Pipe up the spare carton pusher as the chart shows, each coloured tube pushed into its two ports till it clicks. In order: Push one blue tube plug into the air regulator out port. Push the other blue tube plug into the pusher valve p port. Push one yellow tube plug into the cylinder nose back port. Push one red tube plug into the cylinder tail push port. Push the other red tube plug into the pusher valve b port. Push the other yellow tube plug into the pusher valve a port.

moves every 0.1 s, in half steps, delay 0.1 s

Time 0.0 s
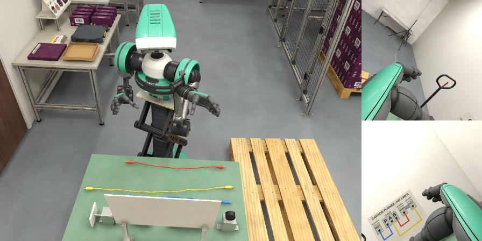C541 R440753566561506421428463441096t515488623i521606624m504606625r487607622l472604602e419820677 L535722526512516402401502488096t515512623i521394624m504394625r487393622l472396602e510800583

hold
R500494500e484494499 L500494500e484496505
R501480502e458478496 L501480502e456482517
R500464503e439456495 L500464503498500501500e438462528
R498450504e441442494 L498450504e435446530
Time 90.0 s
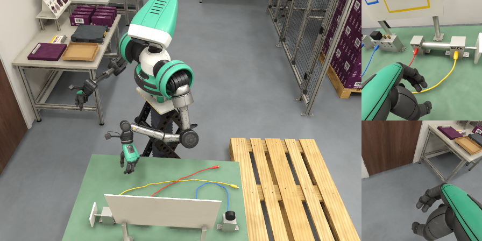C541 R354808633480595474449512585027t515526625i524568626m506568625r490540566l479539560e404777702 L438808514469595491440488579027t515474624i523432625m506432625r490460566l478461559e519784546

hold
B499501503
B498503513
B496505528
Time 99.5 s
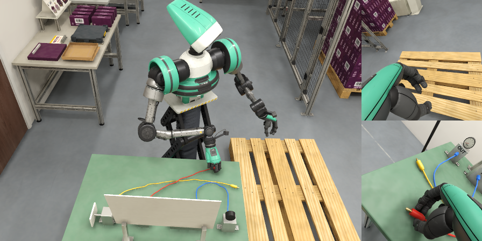C541 R560838543505600505527504404015t515532624i524563625m506562624r490540566l479539560e465783555 L638808583507595468418488444027t515474624i523432625m506432625r490460566l478461559e610784665

Rt502518494i499491497m500493497r500500497l501500497
Rt502521492i499488496m500490496r500500497l501500497
R496506505r500500497l501500497
R498490507i498489497r500500497
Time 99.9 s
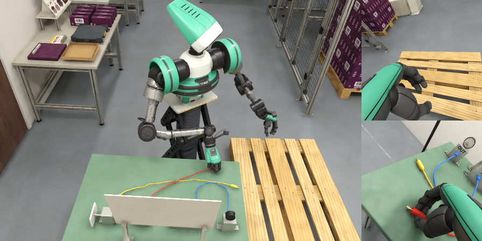C541 R559838543505600505527504404009t516538623i524562624m507561624r490540563l479539557e465783555 L638808583507595468418488444027t515474624i523432625m506432625r490460566l478461559e610784665

R496474505r500500497l500500498
R498456501t502518493r500500497l500500498
R500460500t502517494i499490497l500500498
Rt502515494i499491497m499492497r500501497l500501498
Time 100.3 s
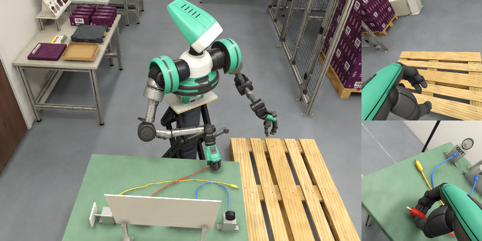C541 R559833544504600507528505404009t515537623i523562625m507561624r490540559l479539554e464782555 L638808583507595468418488444027t515474624i523432625m506432625r490460566l478461559e610784665

Rt501513495i499492497l500501498
R500500500t501512496i499494498m499494498
Rt501511496r500501499l500501499
R499496498500502500500t502513495i499493498m500493497r500502499
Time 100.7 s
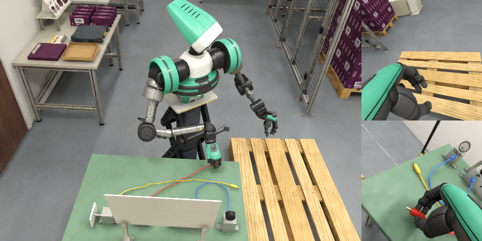C541 R559831544504600507528505404009t515537623i524561625m506561624r490541557l478540552e465782555 L638808583507595468418488444027t515474624i523432625m506432625r490460566l478461559e610784665

R489484488502512499500t503522490i498489496m500489495
R477472479505522496500t503524490i498488496m499488495
R468470469506532495500i498487495m499487494
R464476464506536495500t503524490r499501499e483494497
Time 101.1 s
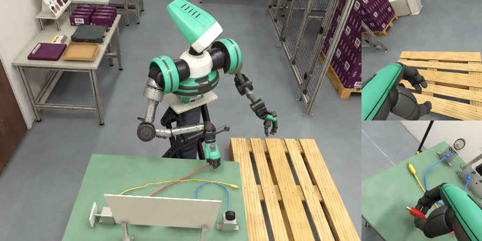C541 R557828542506600508520507402008t515537623i524561625m506561624r490542556l478541551e463782555 L639808583507595468418488444027t515474624i523432625m506432625r490460566l478461559e610784665

R464482464506538495500e484494499
R463488463506540495500e484496502
R460492462506540495500
R459494461506540495500
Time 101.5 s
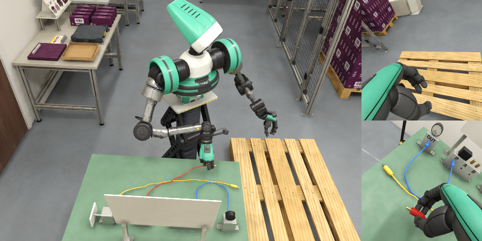C541 R550824535512599510494511401008t515537623i524561625m506561624r490543556l478541551e460781555 L638808583507595468418488444027t515474624i523432625m506432625r490460566l478461559e610784665

R460496462506538495500
R460498462506538495500
R460500462508538494500
R460500462506540495500
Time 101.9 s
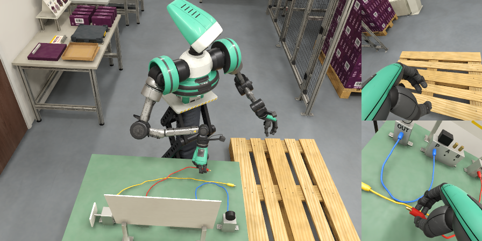C541 R541824527520597511465517408008t516537623i524561625m506561624r490543556l478541551e455780557 L638808583507595468418488444027t515474624i523432625m506432625r490460566l478461559e610784665

R460502462506540495500
R460500462506538495500e490496503
R460500462506538495500
R462500461506538495500
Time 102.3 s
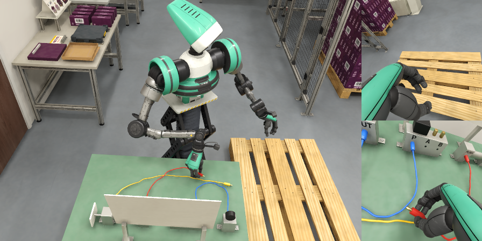C541 R533824519526596510442524422008t515537623i524561625m506561624r490543556l478541551e453780558 L638808583507595468418488444027t515474624i523432625m506432625r490460566l478461559e610784665

R460502462506538495500
R460502462506538495500
R461504464506540495500
R461506464508540494500
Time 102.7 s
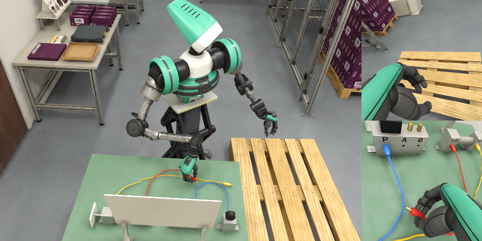C541 R525824511532594506425530441008t515537623i524561625m506561624r490543556l478541551e452781560 L638808583507595468418488444027t515474624i523432625m506432625r490460566l478461559e610784665

R461506464506538495500
R461508464506538495500e500500500
R461508464506538495500
R460510462506538495500
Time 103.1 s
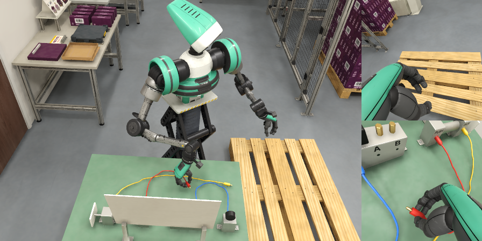C541 R518825504537593503414535462008t515537623i524561625m506561624r490543556l478541551e453781561 L638808583507595468418488444027t515474624i523432625m506432625r490460566l478461559e610784665

R463512463506538495500
R464512464506540495500
R464512467506538495500
R467512472506532495500
